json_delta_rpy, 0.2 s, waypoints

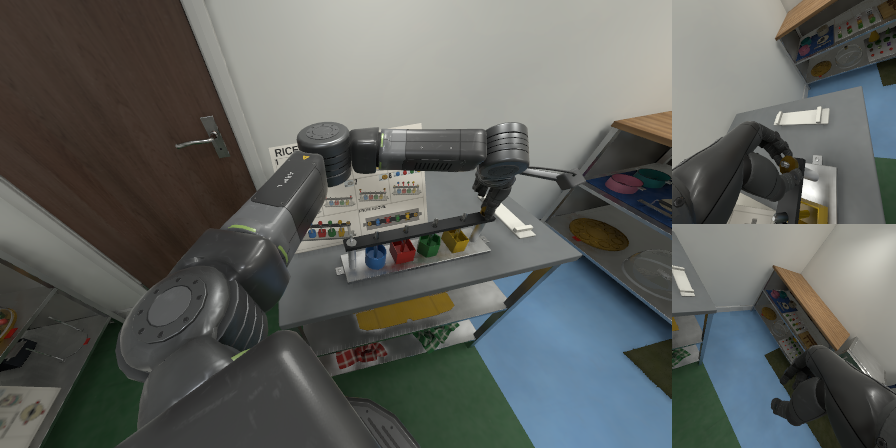R 475 -370 323, 0 0 -100, 100 0 0, 12, tips 14 28 125, 15 66 126, 6 43 74, -10 41 66, -22 39 60. L 634 164 124, 0 0 -100, -99 -13 0, 17, tips 25 -30 124, 24 -64 125, 5 -60 124, -10 -40 59, -21 -40 54. Base. Head 50 41. Camera 98 65 519, 42 58 -70, 76 -64 -8

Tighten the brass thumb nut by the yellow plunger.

{"right": {"position": {"x": -0.5, "y": 0.0, "z": 0.2}, "thumb": {"thumb_x": 0.1, "thumb_y": -0.1, "thumb_z": 0.0}, "index": {"index_x": -0.2, "index_y": -0.2, "index_z": -0.1}, "middle": {"middle_x": -0.1, "middle_y": 0.0, "middle_z": -0.2}, "little": {"little_x": 0.5, "little_y": -0.2, "little_z": -0.7}}, "left": {"position": {"x": -0.1, "y": -1.8, "z": 0.9}, "rotation": {"roll": 0.0, "pitch": 0.0, "yaw": -6.3}, "grip": 0.02, "thumb": {"thumb_x": -16.4, "thumb_y": -19.2, "thumb_z": -6.9}, "index": {"index_x": -1.6, "index_y": 12.6, "index_z": -4.1}, "middle": {"middle_x": 1.3, "middle_y": 6.6, "middle_z": -2.9}, "ring": {"ring_x": 0.0, "ring_y": -1.0, "ring_z": -1.6}, "little": {"little_x": 0.0, "little_y": -1.0, "little_z": -2.3}}, "base": {"forward": 0.3, "left": -0.4, "turn_left": 0.0}, "head": {"pan": -0.1, "tilt": 0.0}}
